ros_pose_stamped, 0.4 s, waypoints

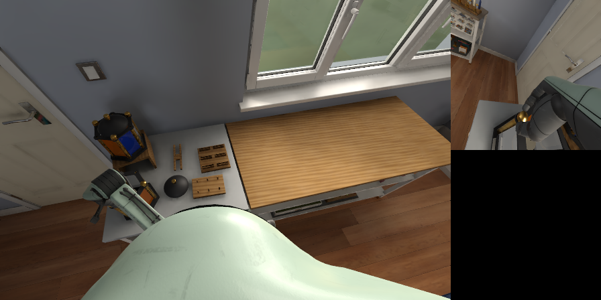R 430 406 931, 0 0 -100, 46 89 0, 16, tips 19 31 149, 22 78 150, 8 54 84, -13 50 74. Base. Camera 101 -13 1667, 56 -10 -82, -18 -98 0
pose: {position: {x: 0.4298, y: 0.4055, z: 0.9315}, orientation: {x: 0.238, y: 0.971, z: 0.001, w: 0.000}}
gripper: {position: 0.0158}
thumb: {thumb_x: 0.0195, thumb_y: 0.0311, thumb_z: 0.1489}
index: {index_x: 0.0220, index_y: 0.0782, index_z: 0.1501}
middle: {middle_x: 0.0078, middle_y: 0.0538, middle_z: 0.0845}
ring: {ring_x: -0.0135, ring_y: 0.0496, ring_z: 0.0743}
base: {forward: 0.0000, left: 0.0000, turn_left: 0.000}

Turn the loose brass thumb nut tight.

pose: {position: {x: 0.4301, y: 0.4055, z: 0.9314}, orientation: {x: 0.238, y: 0.971, z: 0.000, w: 0.000}}
gripper: {position: 0.0023}
thumb: {thumb_x: 0.0023, thumb_y: 0.0414, thumb_z: 0.1491}
index: {index_x: 0.0377, index_y: 0.0688, index_z: 0.1503}
middle: {middle_x: 0.0078, middle_y: 0.0538, middle_z: 0.0836}
ring: {ring_x: -0.0135, ring_y: 0.0496, ring_z: 0.0744}
